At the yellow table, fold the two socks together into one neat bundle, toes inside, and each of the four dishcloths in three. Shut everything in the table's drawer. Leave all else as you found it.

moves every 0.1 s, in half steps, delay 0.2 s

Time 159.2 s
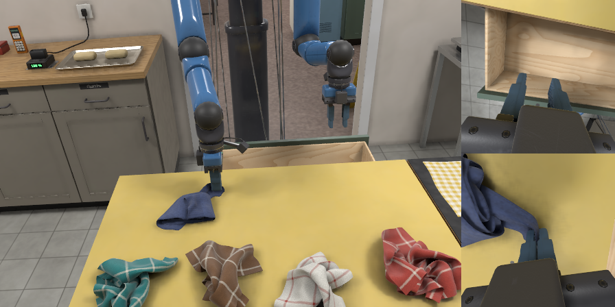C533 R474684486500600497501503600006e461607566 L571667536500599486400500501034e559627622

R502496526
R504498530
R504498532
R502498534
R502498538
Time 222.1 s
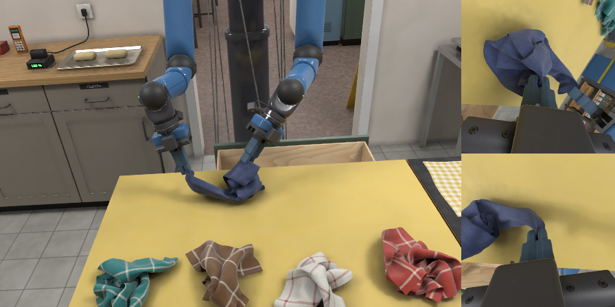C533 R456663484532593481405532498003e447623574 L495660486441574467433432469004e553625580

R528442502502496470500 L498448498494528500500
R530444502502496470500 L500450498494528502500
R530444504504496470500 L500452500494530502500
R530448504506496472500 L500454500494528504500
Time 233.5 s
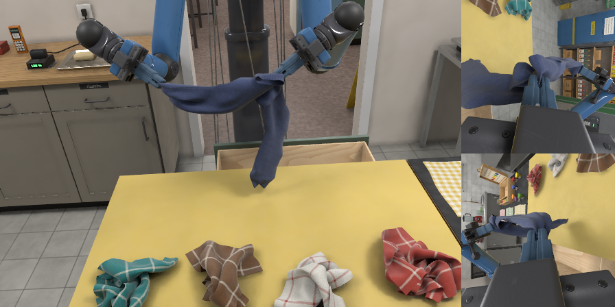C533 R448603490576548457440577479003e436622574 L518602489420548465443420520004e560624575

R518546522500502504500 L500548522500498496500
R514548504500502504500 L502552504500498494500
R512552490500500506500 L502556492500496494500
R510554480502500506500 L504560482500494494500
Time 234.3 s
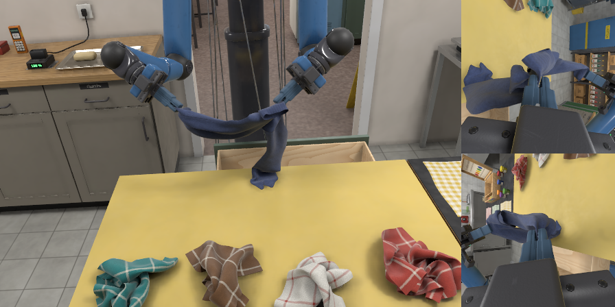C533 R455624492572553456434573480003e444625585 L520626491426554460436425518004e559626588

R510546470500502506500 L510554470498494494500
R510546470500502506500 L510552468500492496500
R512546468500502506500 L512550466500492496500
R512544466500502504500 L514548464500494494500
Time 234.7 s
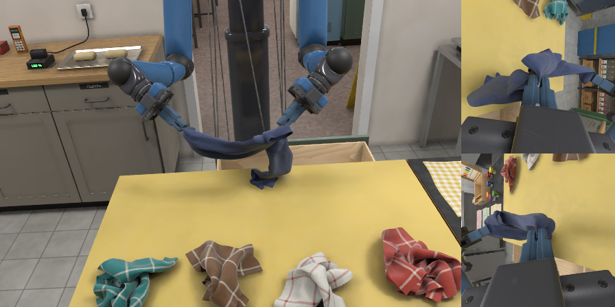C533 R457634486570556455431570481003e445625584 L521637486430556457432428516004e559626588

R512544464500502504500 L514548462500494494500
R512542464500502506500 L514548460500494496500
R512542464 L514546458500494496500
R514542464500502504500 L516544458500494496500
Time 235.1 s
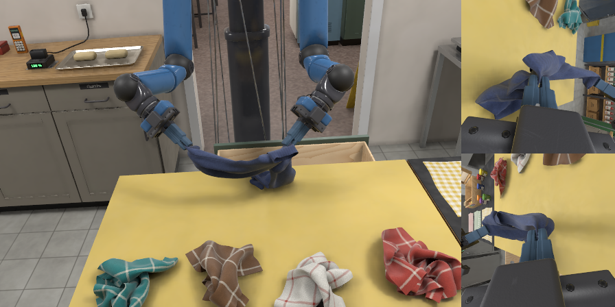C533 R459645479567558455429568482003e445624580 L524648477434559453429430512004e559625584

R514538462 L516544458500494496500
R514538464500500504500 L516544458502494496500
R514536466500500504500 L516542458502494496500
R514536468 L516540456502494494500
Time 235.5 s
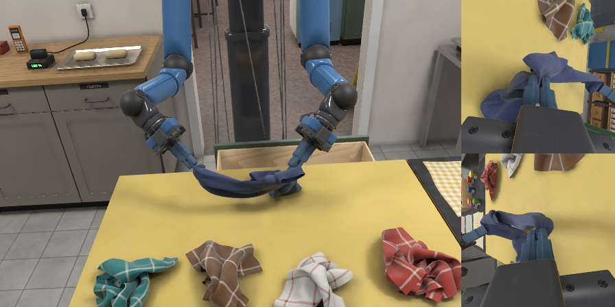C533 R462654470565561454427566483003e444623575 L527659468437561451427432509004e560624577

R516534466500502502500 L516538454502494494500
R516534466500502504500 L516538454502494496500
R516532468 L518538454502494496500
R516530468502500502500 L518536452502496496500
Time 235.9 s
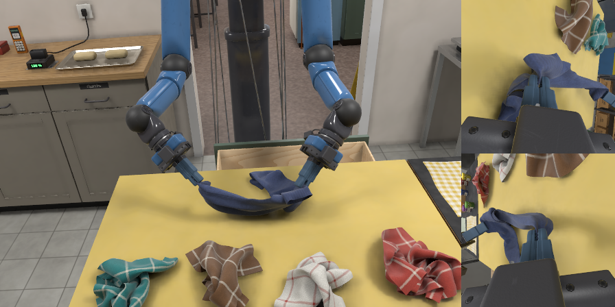C533 R466663461563562454425564483003e444620566 L531669456442564449424435504004e561620564

R516530468 L518532452502496496500
R514524474 L514524462502496496500
R508514484500500502500 L510516476502496496500
R504504494 L506508490
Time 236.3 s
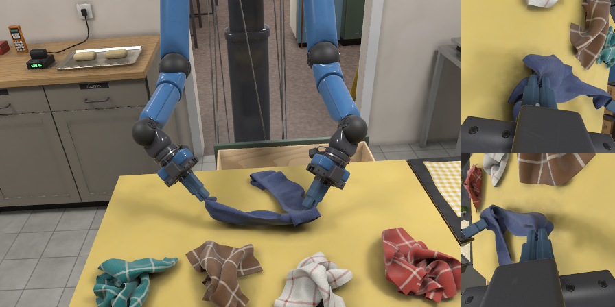C533 R470670454563563455424564484003e445616558 L534677446445566448423437501004e562614551

R502500500
hold
L500498500
hold
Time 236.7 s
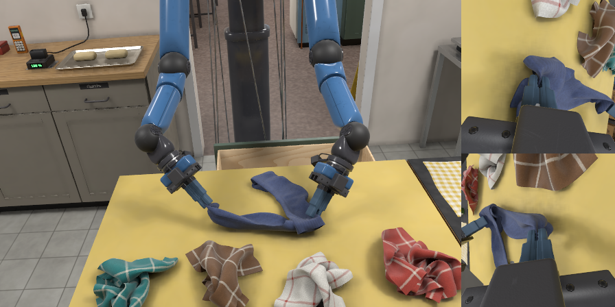C533 R471672453562564455424563484003e445616556 L535679443447567448422437500004e562612549

hold
hold
hold
R494500500
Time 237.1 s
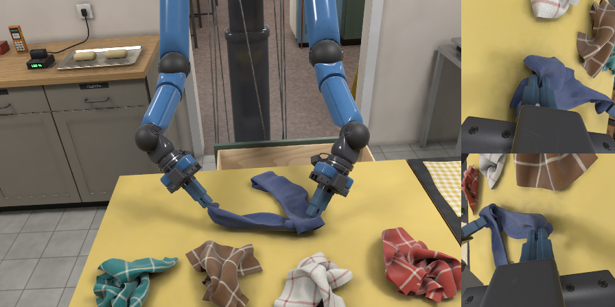C533 R471672453562564455424563484003e445616556 L535679443447567448422438499004e562612549

R490502500
R486502500
R484504500
R482504500
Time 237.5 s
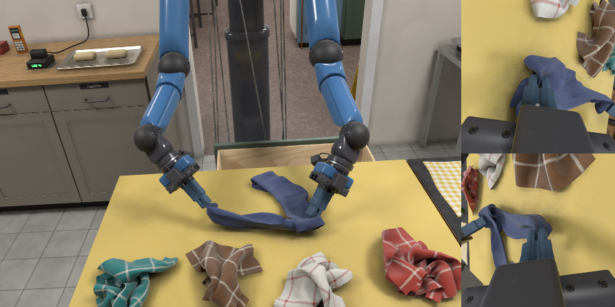C533 R470672453562564455424563484003e444616556 L535679443447567448422438500004e562612549

R480504500
R482504500
R482504502
R482504500
